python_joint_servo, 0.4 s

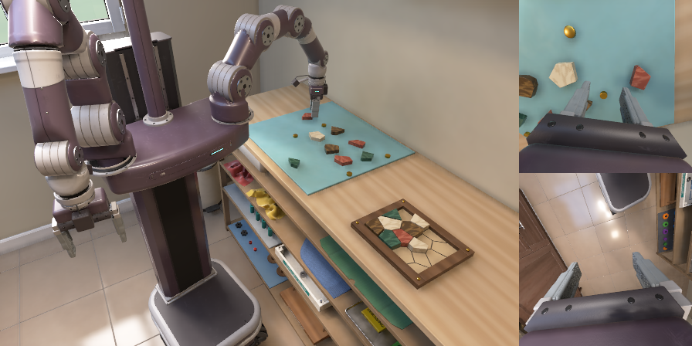R joints 31 -5 28 134 1 23 -17, 247 -301 1068, 0 1 -100, 26 96 1, 94. L joints 103 46 33 58 0 43 -53, -47 663 944, 0 0 -100, -77 64 -1, 55. Torso joints 815. Base. Camera 886 -336 1645, -64 48 -60, 62 79 -2
right.servo_j([0.549, -0.080, 0.497, 2.331, 0.015, 0.397, -0.296])
right.gripper.move(0.094)
left.servo_j([1.794, 0.811, 0.567, 1.020, 0.005, 0.748, -0.922])
left.gripper.move(0.055)
torso.move(0.815)
base.move(0.000, 0.000, 0.000)

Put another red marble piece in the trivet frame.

right.servo_j([0.550, -0.078, 0.497, 2.329, 0.012, 0.396, -0.295])
left.servo_j([1.913, 1.109, 0.381, 0.744, 0.000, 0.907, -0.990])
